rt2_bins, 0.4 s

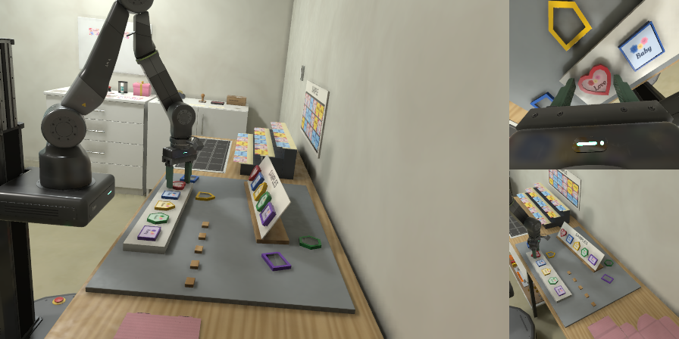R 393 78 49, 0 0 -100, -59 -81 0, 69. Base. Camera 597 -1148 487, 3 96 -29, 99 0 10

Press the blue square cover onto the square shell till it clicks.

0 130 143 142 129 127 141 96 128 128 128
